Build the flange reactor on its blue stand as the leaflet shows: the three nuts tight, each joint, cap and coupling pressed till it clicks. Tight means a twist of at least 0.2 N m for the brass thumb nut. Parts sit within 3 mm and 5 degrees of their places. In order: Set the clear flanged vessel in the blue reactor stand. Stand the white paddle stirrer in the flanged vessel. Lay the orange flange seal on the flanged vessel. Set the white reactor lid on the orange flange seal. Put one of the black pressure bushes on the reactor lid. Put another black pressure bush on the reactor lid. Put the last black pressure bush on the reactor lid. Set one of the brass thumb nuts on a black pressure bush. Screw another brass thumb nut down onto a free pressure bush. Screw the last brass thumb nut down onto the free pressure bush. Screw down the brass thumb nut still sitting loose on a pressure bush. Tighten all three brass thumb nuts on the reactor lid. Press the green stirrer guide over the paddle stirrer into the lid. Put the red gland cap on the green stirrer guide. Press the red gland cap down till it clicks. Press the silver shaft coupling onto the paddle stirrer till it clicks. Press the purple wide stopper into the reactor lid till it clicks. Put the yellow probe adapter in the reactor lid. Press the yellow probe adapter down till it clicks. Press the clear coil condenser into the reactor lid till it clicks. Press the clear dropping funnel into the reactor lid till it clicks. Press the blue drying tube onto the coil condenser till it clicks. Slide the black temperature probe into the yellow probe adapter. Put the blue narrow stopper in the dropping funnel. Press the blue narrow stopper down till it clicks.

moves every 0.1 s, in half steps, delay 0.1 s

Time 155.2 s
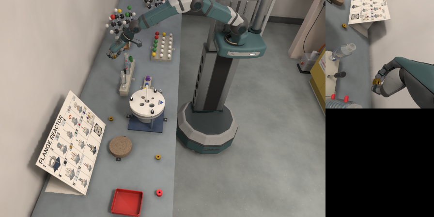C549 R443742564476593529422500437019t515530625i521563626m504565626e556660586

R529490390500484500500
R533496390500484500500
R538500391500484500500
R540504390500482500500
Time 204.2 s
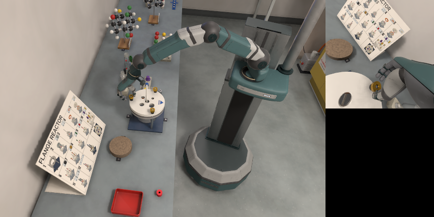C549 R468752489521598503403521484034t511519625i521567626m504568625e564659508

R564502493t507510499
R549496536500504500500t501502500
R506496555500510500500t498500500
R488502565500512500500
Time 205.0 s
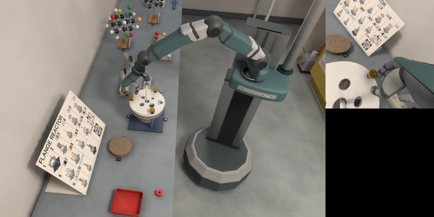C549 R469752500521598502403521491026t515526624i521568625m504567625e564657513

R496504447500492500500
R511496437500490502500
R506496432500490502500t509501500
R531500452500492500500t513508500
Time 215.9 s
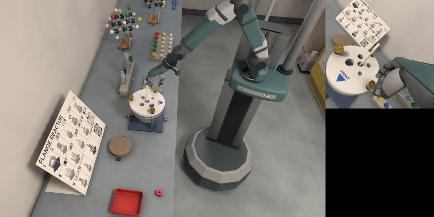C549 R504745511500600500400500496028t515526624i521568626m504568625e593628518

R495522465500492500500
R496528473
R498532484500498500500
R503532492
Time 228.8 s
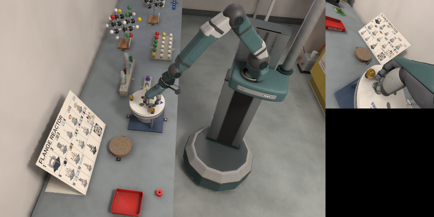C549 R501753479500600500403500474000t516542621i521555623m504558623e585634506

R500500498t500495503i500503502m500503502
R504500488500498500500t500487504i501506502m500506503
R507500479500496500500t500493502m500502501
R509500477500496500500
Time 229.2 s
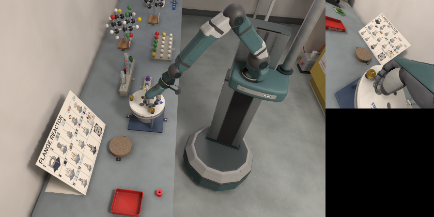C549 R502753478500600500404500473008t515537623i521559625m504560625e585634505

R511500479500496500500t500498501i500501501
R515500482i501501501
R518500485
R520502487
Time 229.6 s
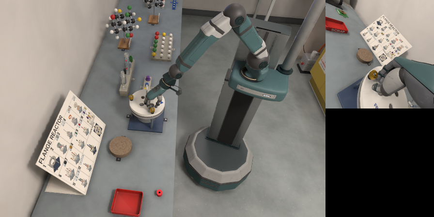C549 R503752477500600499404500473014t515533624i519563626m504560625e586634505

R520502487i503496499
Ri503493499
R514502484i503491498
Ri503488498
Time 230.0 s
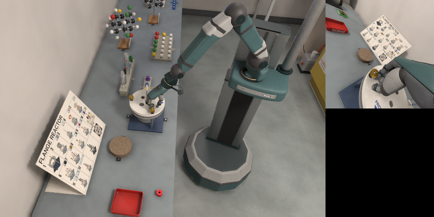C549 R504752478500600499404499473016t515533625i519568627m504560625e587633505

Ri503487497
R510504485i503485497
R509504495502498500500i502484496
R503502505502500500500i502484496
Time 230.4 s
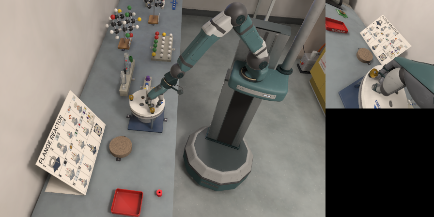C549 R504752478500600499404499473013t515533625i521563626m504560625e587633505

R494502501
R485500494
R488500484i500501500
R497500477500496500500i500506502
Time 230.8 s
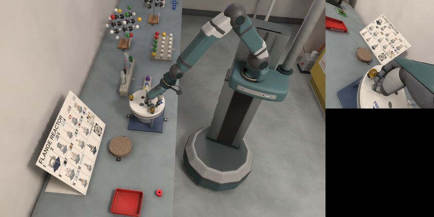C549 R502753478500600500404500473006t515533625i521547621m504560625e586634505

R507500479i501511504
R511500479500496500500i501514505
R515500482i502516505
R516502484i502517504
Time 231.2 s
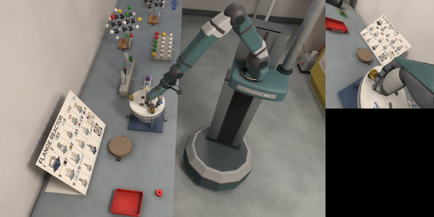C549 R504752478500600499404500472008t515533625i520552623m504560625e586634505

R516502484i503516504
R514504484i503515503
R511504483i504513503
hold
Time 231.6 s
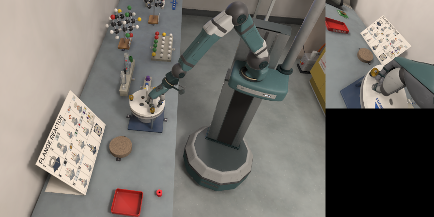C549 R506752478500600499404499473013t515533624i519561625m504560625e588632505

Ri505509502
hold
R501506482i506508502
R499504492502498500500
R496498501502500500500i505507502
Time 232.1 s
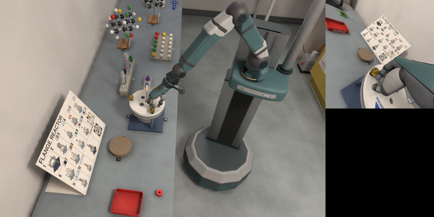C549 R506752479500600499404499473013t515533625i520562625m504560625e588632505

R496478501i505507502
R498458500
R507450509500502500500i503505502
R516460525500504500500i500501501
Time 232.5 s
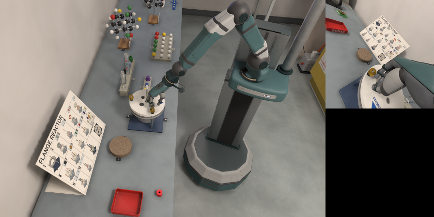C549 R506747479499600500404499473016t515533625i525567627m504560625e592629507

R530480553500508500500i496494499
R539494577500514500500i496493498
R534502596500520498500i497494498
R516502606500522498500
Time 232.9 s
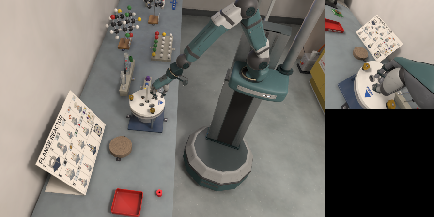C549 R512743491499600499402499481013t515533625i522562626m504560625e599625513

R490504608500522500500
R470506603502522500500
R466508582500518500500
R469506558500512500500
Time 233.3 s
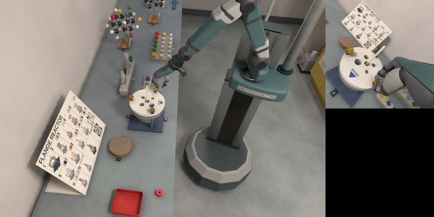C549 R509744512500600500400499497012t515533625i521561626m504560625e596626519

R483504532
R494502515502502500500
R499500506
R500500502500500500500
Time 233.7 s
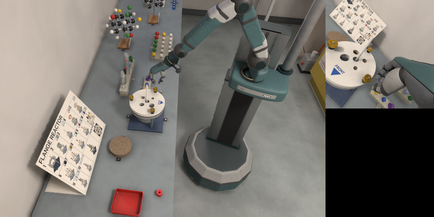C549 R506745518500600500400500501012t515533625i521561626m504560625e594627520

R500502500
R500518500
R502534502
R502540500
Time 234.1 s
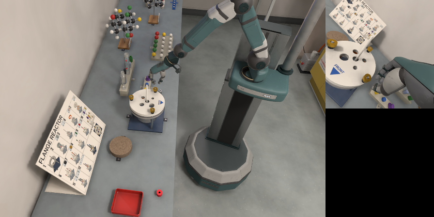C549 R506747518500600500400500501012t515533625i521561626m504560625e592628520

R501534494
R502520484500496500500
R503508480
R507502481500496498500
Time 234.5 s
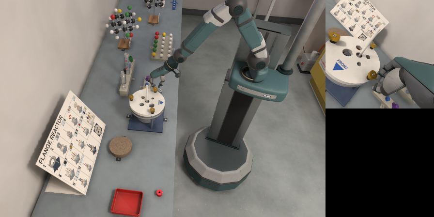C549 R506752517500600500400500500013t515533625i520561626m504560625e589630520

R513502482
R514502484i501497499
R516502484500498500500
R518504485i502493498
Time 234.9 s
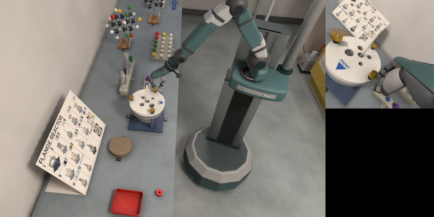C549 R508752516500600500400500500015t515533625i519566626m504560625e590629520

R518504485i502490498
Ri502487497
R513504484i502484497
Ri502482496
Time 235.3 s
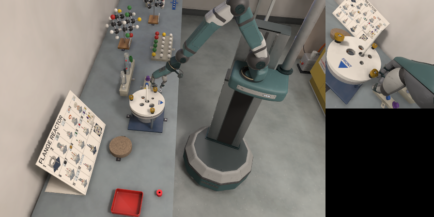C549 R509752516499600500400499500017t515533625i519570627m504560625e591629520

R511504483i502480495
R510504485i502478494
R509504495501500496500i502477493
R503502505500502498500i501479493
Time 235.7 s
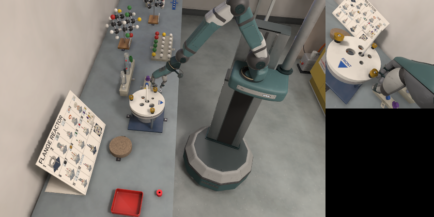C549 R510752517499600500400499500012t515533625i520560625m504560625e591629520

R487500508i500496499
R475500504i500509504
R481500491500496500500i500513505
R493500479500494500500i500512504
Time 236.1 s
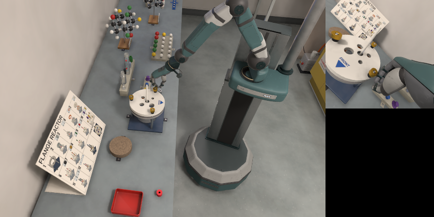C549 R507753517500600500400500501007t515533625i521550622m504560625e589630520

R501500478i501514504
R505500479500496500500i501514504
R511502481i502513503
R513502482i503512503
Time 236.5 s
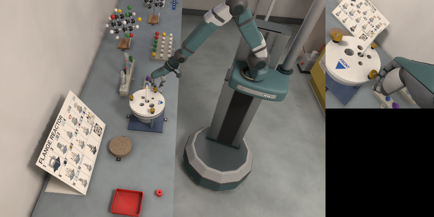C549 R508752517500600500400500500011t515533625i519557625m504560625e590629520

R513504484i503510502
R511504483i504506501
R509504483
Ri505500500
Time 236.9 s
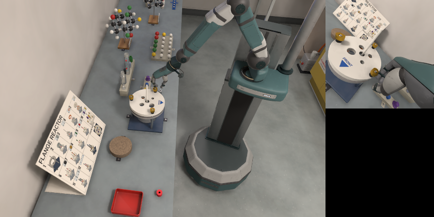C549 R510752517499600500400499500015t515533624i519567626m504560625e591629520

Ri505498500
Ri505496500
R502504484i504495499
R503502494502498498500i504494499
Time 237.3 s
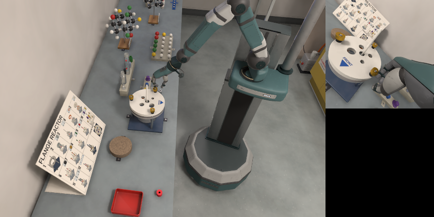C549 R510752517499600500400499500015t515533625i520566626m504560625e591628520

R504496503500500498500i503493499
R504478503500500498500i502493499
R502458498i501493499
R489452494500498498500i500497499
